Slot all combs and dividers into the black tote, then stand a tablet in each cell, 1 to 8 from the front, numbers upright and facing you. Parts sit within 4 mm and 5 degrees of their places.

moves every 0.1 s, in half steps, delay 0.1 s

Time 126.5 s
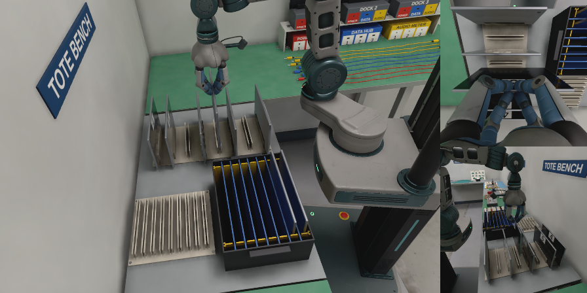C545 R489628447499600500439500421009t500486655i514500656m500514656r486500656e562558452

R530446416
R542470407
R548488404
R548496404
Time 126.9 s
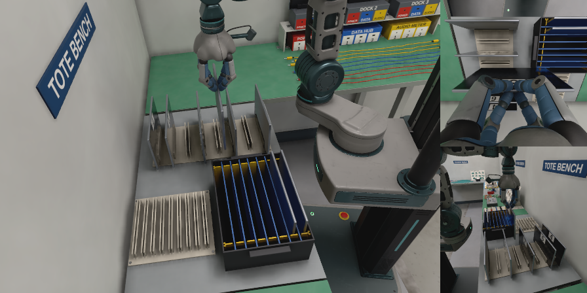C545 R496618429499600500439500421009t500486655i514500656m500514656r486500656e566557449

R548498404
R549500403
R551500404
R551500404
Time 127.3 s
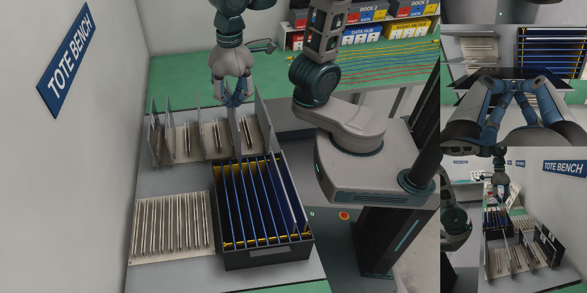C545 R506618409499600500439500421009t500486655i514500656m500514656r486500656e567557447

R551502404
R549510410
R548522419
R545532429
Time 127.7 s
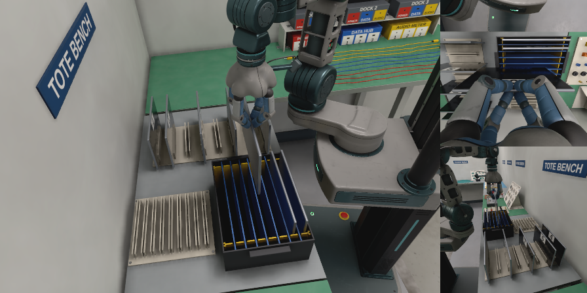C545 R517620390499600500439500421009t500486655i514500656m500514656r486500656e564558444

R545540436
R539540449
R531532460
R518518478
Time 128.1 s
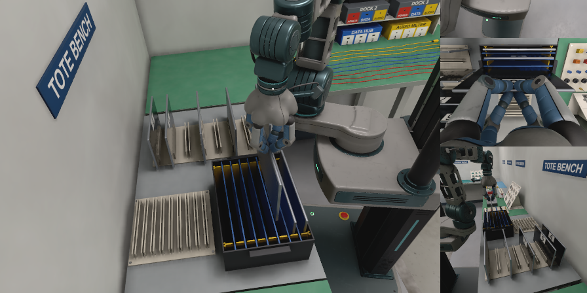C545 R526628377499600500439500421009t500486655i514500656m500514656r486500656e560557440

hold
R500498500
hold
hold
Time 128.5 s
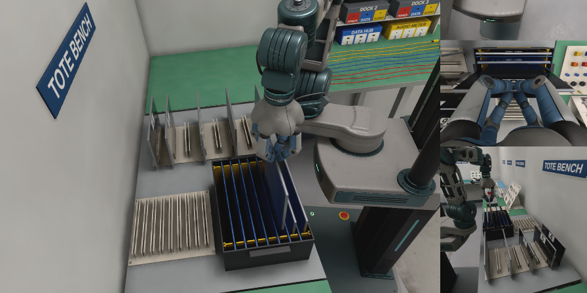C545 R527630375500600500439500421009t500486655i514500656m500514656r486500656e560557439

hold
R503516502498498499500t500519488i468500477m500467475r533500476
R506538502t500516490i471500480m500470478r530500479
R503558500498498499500t500515491i473500482m500473480r528500481
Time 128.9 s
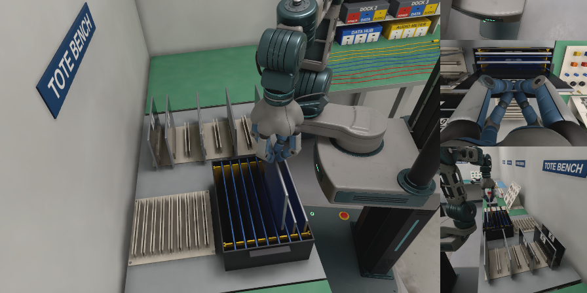C545 R527633375500600499439499421009t500486656i514500656m500514656r486500656e560557439

R498570499500500497500t500514492i474500484m500474482r526500483
R496578499500500497500t500513493i476500485m500475483r525500484
R494576501500500497500i477500486m500476484r524500485
R496562502500500497500t500512493r523500485
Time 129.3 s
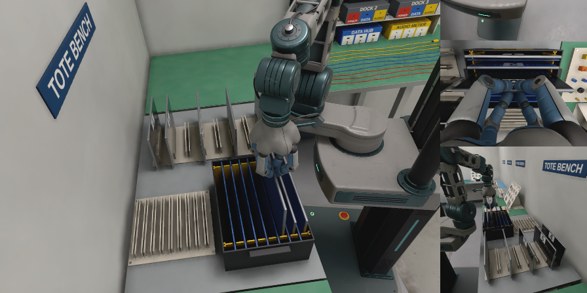C545 R527649375502600499439500420010t500485656i515500656m500514656r486500656e557557434

R497544500500500497500t500512494i478500487m500477485r523500486
R499528502
R500518500m500478486r522500486
R502512501t500512494
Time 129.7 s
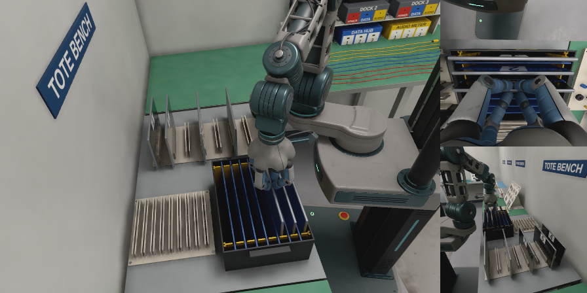C545 R527658375504600499439501420010t500485656i515500657m500514656r486500657e555557430

R502508501
hold
R500498500
hold
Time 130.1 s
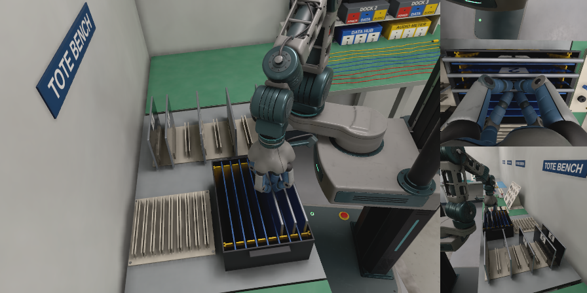C545 R527660375503600499440501420010t500485656i515500657m500514656r486500657e555557430

hold
hold
R500502500t500506497i488500494m500487493r512500493
Rt500501500i499500500m500499500r501500500
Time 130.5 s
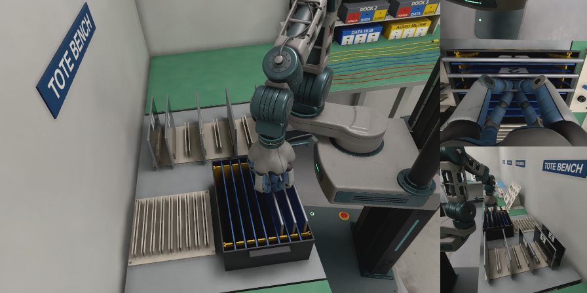C545 R527660375503600499440501420011t500485656i515500657m500515657r485500657e555557430

Rt500498500i502500500m500502500r498500500
Rt500497500i503500500m500503500r497500500
R502504501
Rt500498500
R502500501
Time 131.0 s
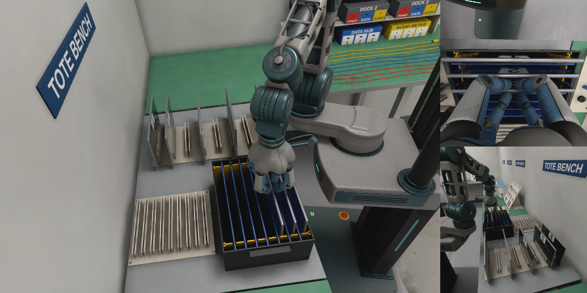C545 R527660375503600499440501420018t500481656i518500657m500518657r482500657e555557430

R500498500
R502496501
R502494501i501500500
R503492500
R503492500i500500499
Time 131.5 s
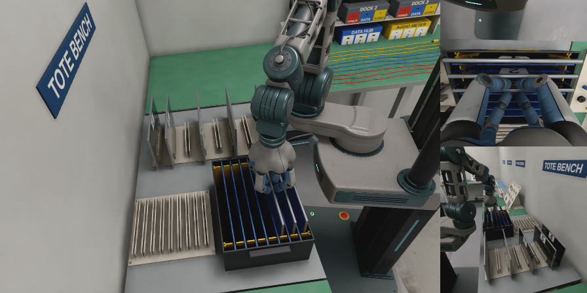C545 R527659375503600499440501420018t500481656i519500657m500518657r482500657e555557431

R503492500
R502492501
R500492500i501500500m500501500r498500500
R500490500t500499500i502500501m500502500
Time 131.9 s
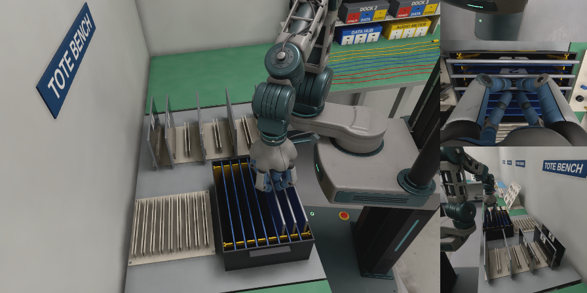C545 R528658375503600499440501420018t500481656i519500656m500518657r482500657e556557431

R500484500t500499501m500503500r497500500
R498478503t500498501i502500501r498500501
R485476514
R466478527
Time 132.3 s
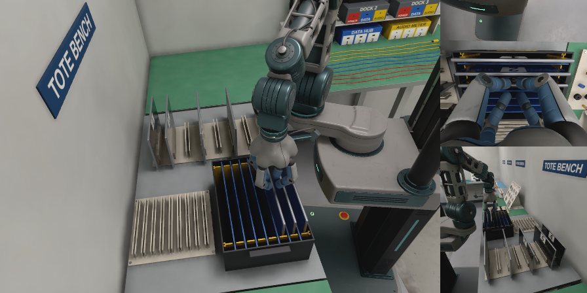C545 R527654376503600499440501420022t500479657i520500657m500521657r479500657e557557434

R442484547
R423492563500500503500m500500501
R413496571
R410498571
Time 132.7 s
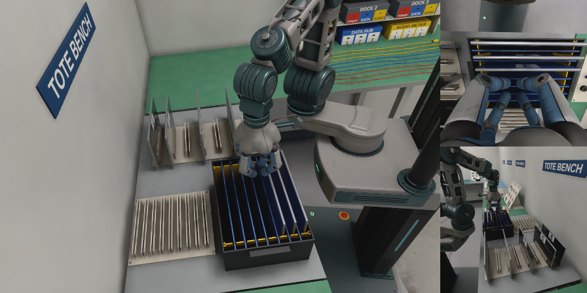C545 R514651387503600499440501420023t500479657i521500657m500521657r479500658e557557436

R410496571
R411496570
R413496571
R411498570
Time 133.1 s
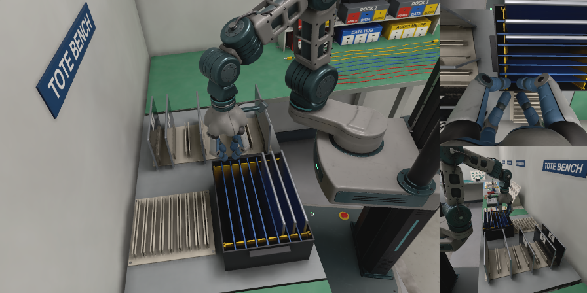C545 R495650402503600499440501420023t500479657i521500657m500521658r479500658e550558436

R411498570502502504500
R413496571
R413496571
R411496570
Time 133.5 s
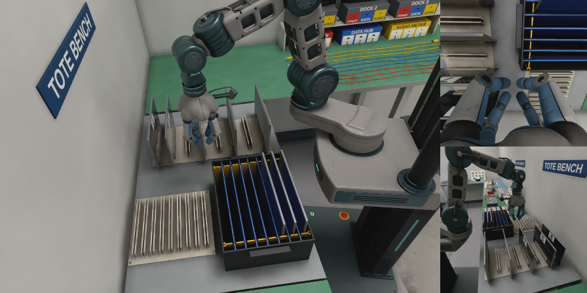C545 R476649417502600499439500421023t500479657i521500657m500521658r479500658e539562438

R410496568
R411496570
R411498570
R411498570502500504500
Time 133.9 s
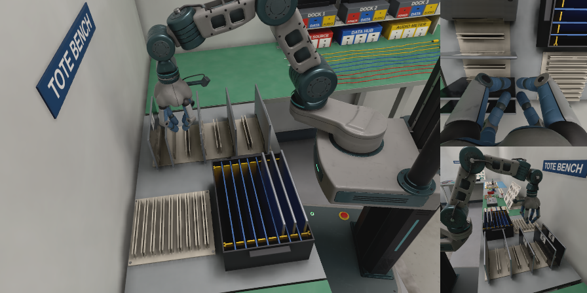C545 R458648432502600499439501421023t500479657i521500657m500521658r479500658e524569440

R411498570
R414498566
R421504559
R435514547500502503500
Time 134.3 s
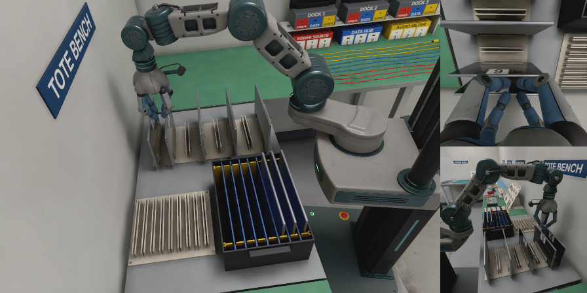C545 R439648447501600500439500421023t500479657i521500657m500521658r479500658e509581443

R460528528
R481538513
R493540503
R498538499
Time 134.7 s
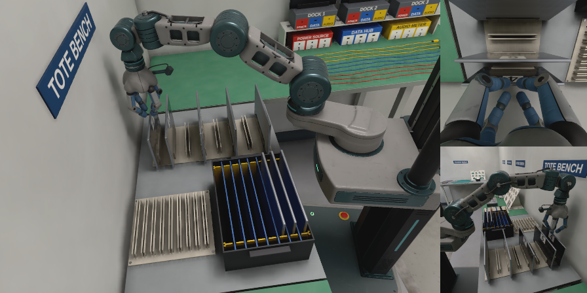C545 R432654453500600500438500421023t500479657i521500657m500521658r479500658e503588445

R500524497
hold
hold
hold
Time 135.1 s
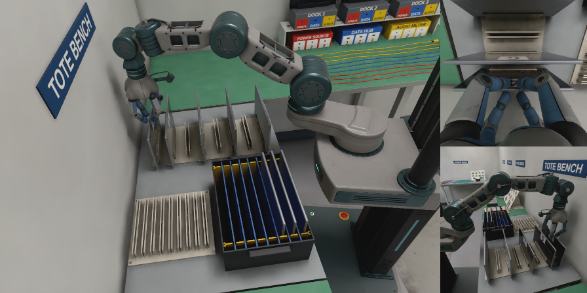C545 R432659452500600500438500421023t500479657i521500657m500521658r479500658e503588445

R499502502t500505500i496500500m500494500r506500500
hold
R500502503i495500500m500494500r506500500
Rt500501500i495500500m500494499r506500499
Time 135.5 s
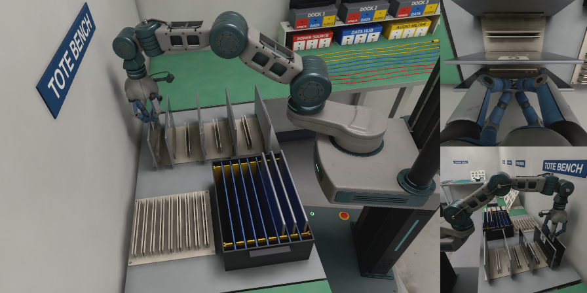C545 R432659453500600500438500421015t500483658i518500658m500517658r483500658e503588445

Rt500505498i493500497m500491496r508500496
Rt500515492i479500487m500477486r522500486
Rt500523485i467500476m500466475r534500475
Rt500525484i465500473m500463472r536500472
Rt500523485m500465473r535500474
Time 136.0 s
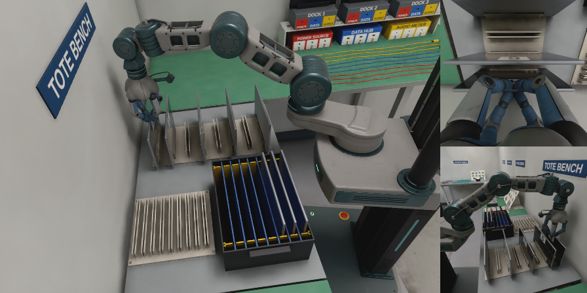C545 R432659453500600500438500421009t500485656i515500656m500513657r487500656e503588445

Ri466500475
R500496500
R500490500
R501466496
R501440488
R505422469
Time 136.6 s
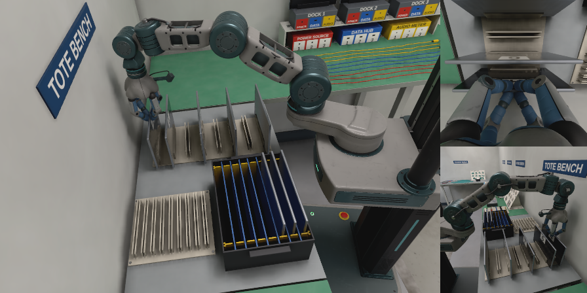C545 R432655452500600500438500421009t500485656i515500656m500513657r487500656e504587444

R508422451
R509426428
R511434412e506472436
R512436403e506472429
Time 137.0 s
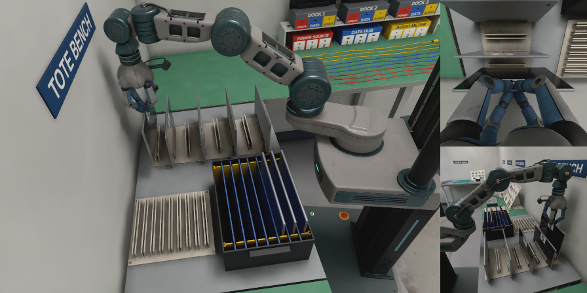C545 R433640441499600500438500421009t500485656i515500656m500513657r487500656e505582435

R513434402e505482437
R513434406e501494444
R516436411
R532444410
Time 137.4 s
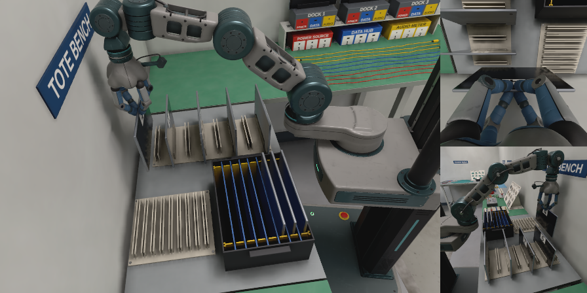C545 R436626420499600500438499421009t500485656i515500656m500513657r487500656e506579422

R552454417
R577468432
R595484445e594434505
R606494455e599444516
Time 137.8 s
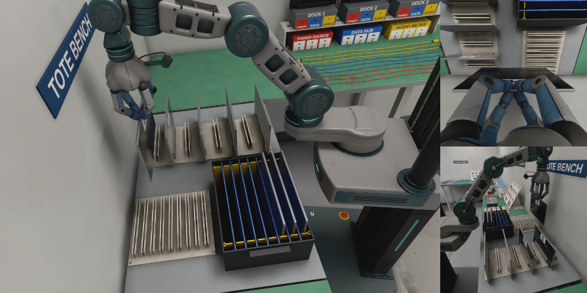C545 R448619403499600500438500421009t500486656i515500656m500513657r487500656e520568418

R607496460e597452508
R607496460e595462501
R607496456501498498500
R606496458
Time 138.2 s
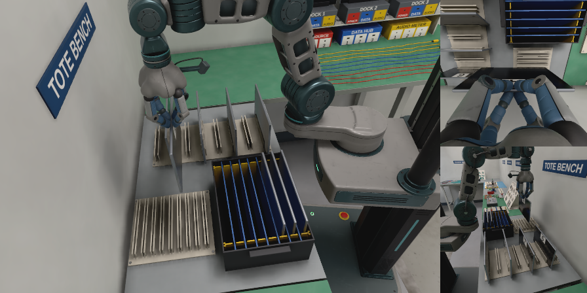C545 R471619394499600500438499421009t500486656i515500656m500513657r487500656e541559420

R605496459
R607496456
R607496456
R603502458
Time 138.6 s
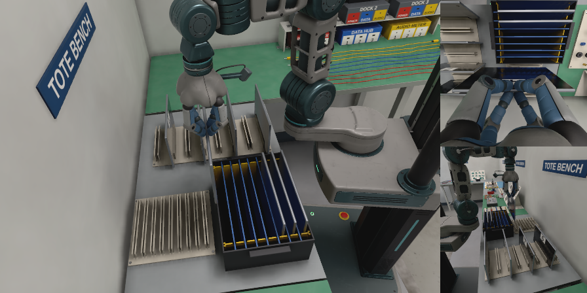C545 R493619385499600500439499421009t500486656i515500656m500513657r487500656e557557424

R599512460
R587528464
R574540469
R556542476
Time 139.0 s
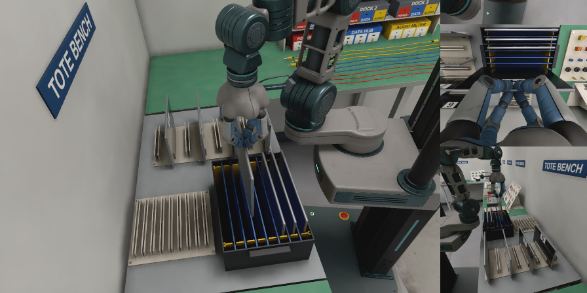C545 R513624378499600500439500421009t500486656i515500656m500513657r487500656e565559429

R542536483
R524518490
hold
hold
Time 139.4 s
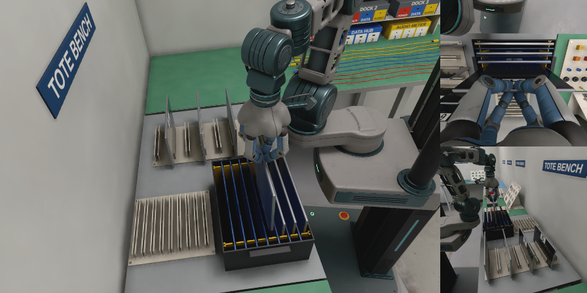C545 R521630374499600500439500421009t500486656i515500656m500513657r487500656e566560431

R499498502
R500502500t500520487i468499476m500467475r532499476
R502516501498500499500t500518490i471499480m500470479r529499480
R503536502t500516491i473499482m500472481r527499482
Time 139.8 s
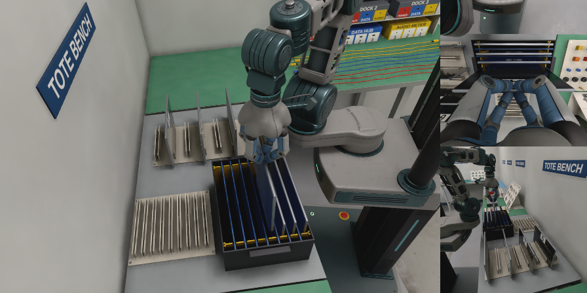C545 R521631374500600500439500421009t500485656i515500656m500513657r487500656e566560430

R500558503498500499500i475499483m500474482r526499483
R497572500500500497500t500515492i476499484m500475483r524499484
R496578499500500497500t500514492i477499485m500476484r524499485
R496576499500500497500t500514493i477499486m500476485r523499486
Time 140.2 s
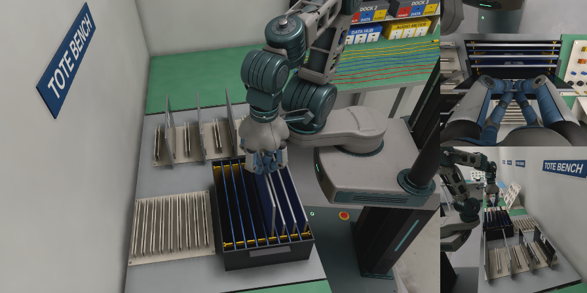C545 R520645375502600500439501421010t500485656i515500656m500514657r486500657e563558427

R497560500500500497500t500513493i478499486m500477485r522499486
R497544500i478499486r522499486
R499528502i478499487m500477486r522499487
R502518501i478499487r522499487
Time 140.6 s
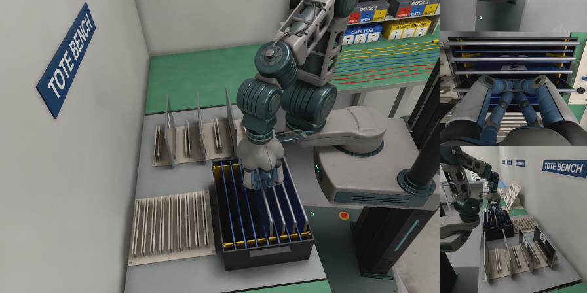C545 R520657374503600499439502421010t500485656i515500656m500514657r486500657e559558422

R502510501i478499487m500478486r522499487
R501506498i478499487r522498487
R500502500i478498487r522498487e492498501
R500500500i478498487r521498487
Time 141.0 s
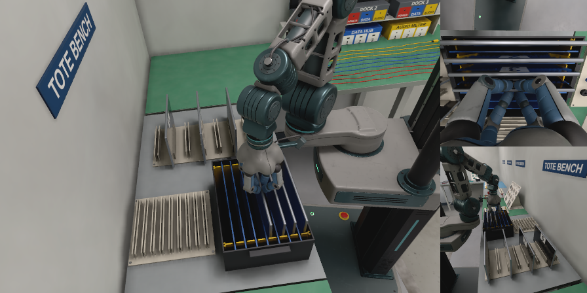C545 R520660374503600499439501421010t500485656i515500656m500514657r486500657e558557422

Ri478498487r521498487
Ri478498486r521498487
Ri478498486r521498487
R502502501t500508497i487499493m500486493r513499493
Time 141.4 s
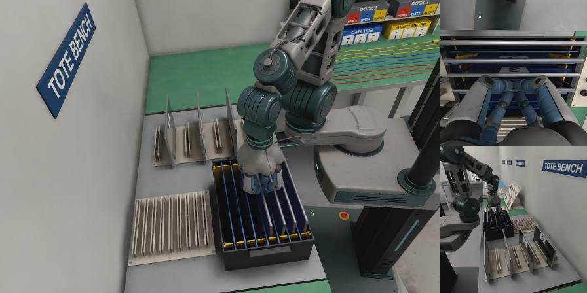C545 R520660374503600499439501421010t500485656i515500656m500514657r486500657e558557422

Rt500501499i498500499m500498499r502500499
R502504501t500498500i502500500m500502500r498500500
Rt500496500i504500500m500504500r496500500
Rt500497500
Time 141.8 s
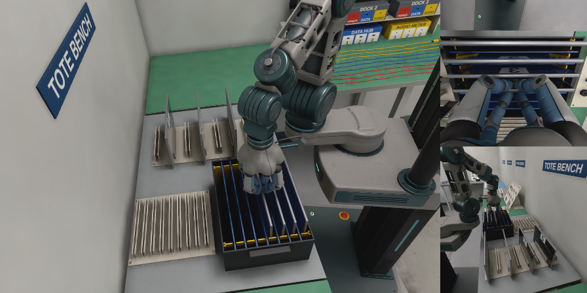C545 R520660374503600499439501421013t500483656i517500657m500516657r484500657e558557422

Ri502500500
hold
R502498501e494500508
R502496501m500502500r498500500e495500511
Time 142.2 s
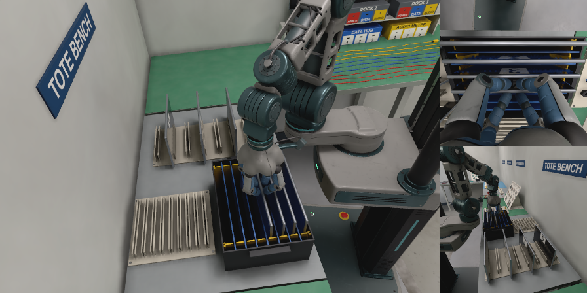C545 R520660375503600499439501421019t500481656i519500657m500518657r482500657e557557423

R502494501t500499500i501500500m500503500
R503494500t500499501i501500501
R503494500t500499501r498500501
R503492500
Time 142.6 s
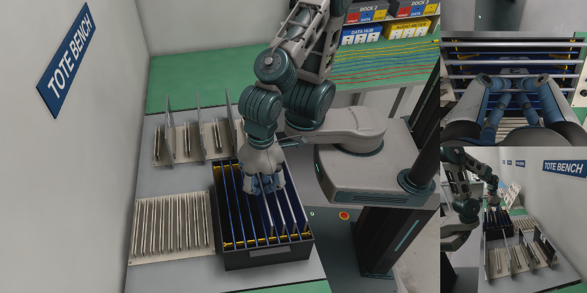C545 R521659375503600499439501421022t500480657i520500657m500521657r480500657e557557424

R503492500r499500500
R503492500
R502492501
R500488500
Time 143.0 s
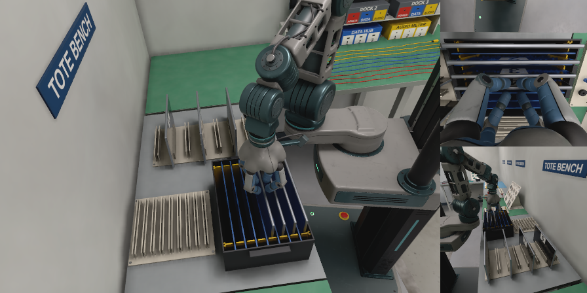C545 R521658375503600499439501421023t500479657i521500658m500521657r479500657e558557425

R500482500
R500476507t500499500i501500500
R501474523
R504478547
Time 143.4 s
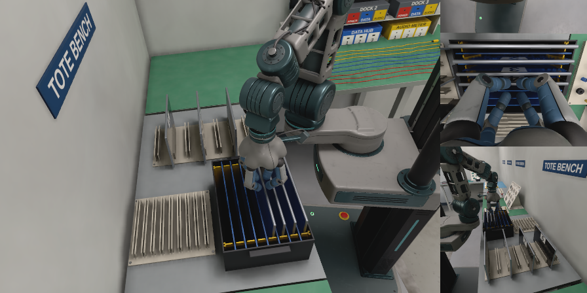C545 R521653376503600499439501421023t500479657i521500658m500521657r479500657e561558428

R507486576502500501500
R509494597e537508580
R511496606e535504586
R508496606500500500500e538500581
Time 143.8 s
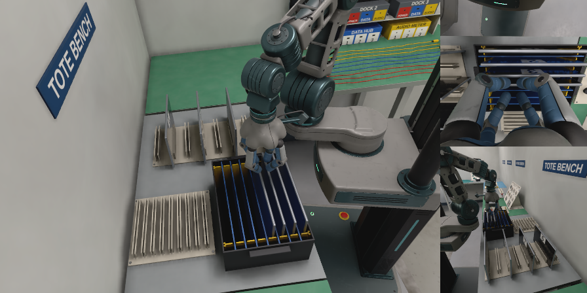C545 R523651392502600500439501421024t500479657i521500658m500521657r479500657e568559444

R509496605e545498571
R509496605502500501500e550498560
R508494606e556498549
R508494606e557496538
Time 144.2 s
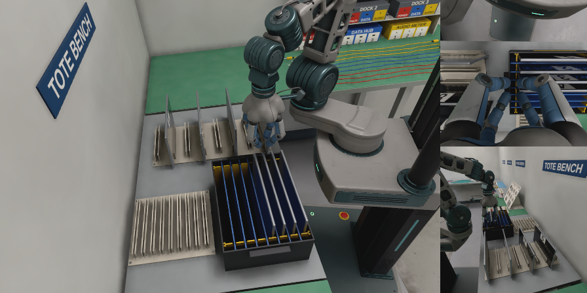C545 R524650415501600499439500421024t500479657i521500658m500521657r479500657e579559457

R511494606e558496526
R510496607502502501500e557498516
R508496606
R509496605
